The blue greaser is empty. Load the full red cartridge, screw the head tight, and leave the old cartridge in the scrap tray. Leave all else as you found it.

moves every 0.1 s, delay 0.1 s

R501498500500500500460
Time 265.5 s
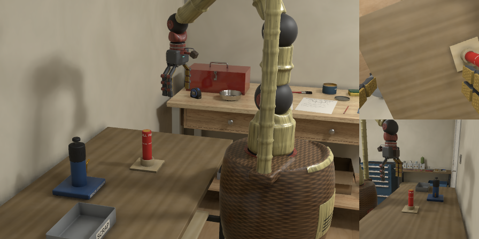C519 R499631724500600500443500418132e562508659

R494499493500506500460
R482499482500515500460
R469500471500523500500
R461500464500528501460
R458500460500531501462
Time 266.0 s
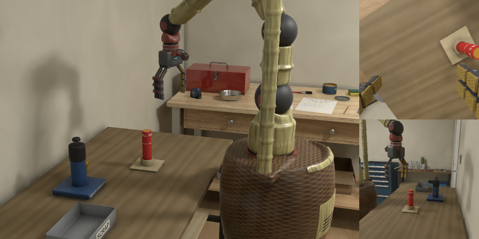C519 R490631716500600500426500433116e560508658

R458500459500531501500
R458500459500531501500
R458500460500532501500
R459501460499532501500
R458501461499532501500
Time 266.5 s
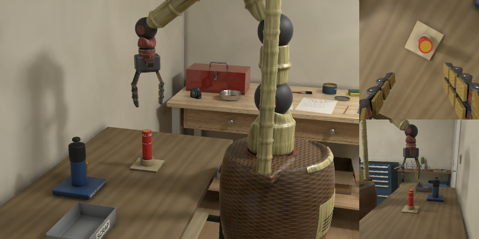C519 R468632696501600501402501482082e551510655

R458501461499531501500
R458500460500531501500
R459500460500532502500
R459500460499532502500
R458500461499532502500
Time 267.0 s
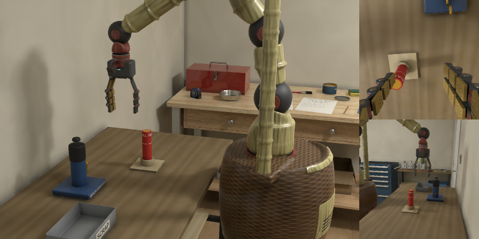C519 R446633676501600502407500536082e537514652

R458500461499532501500
R458501461500532501500
R458501461500531501500
R459500461500531501500
R459499461499532501500
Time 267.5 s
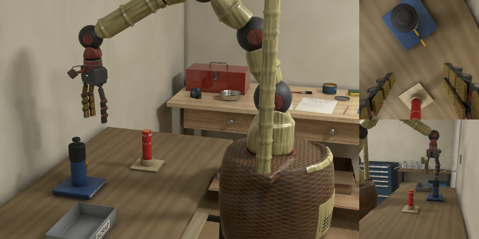C519 R424634656501600501440500580082e521521647

R463500464499530502500
R469500470500527502500
R480499481500519501500
R492498492
R500498499
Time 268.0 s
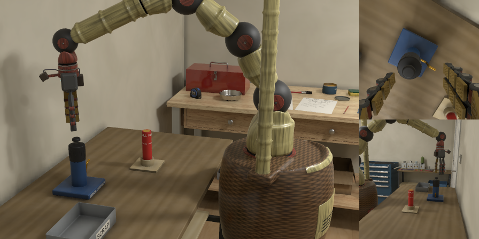C519 R408634641501600501480499598082e508530641

hold
hold
hold
hold
hold
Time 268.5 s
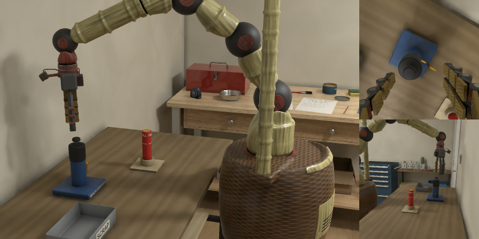C519 R408634641501600501480500598082e508530641

R502497500
hold
hold
hold
R503498500
R507501494
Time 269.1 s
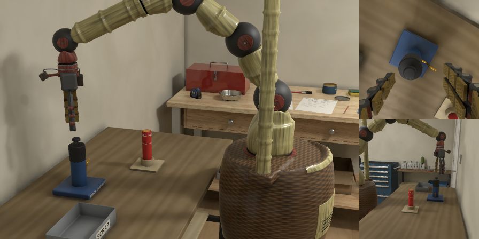C519 R408634641501600500479500598082e508530641

R512505487500500501491
R512511487500499500500
R508517492500499500500
R503527498500499500500
R501536500
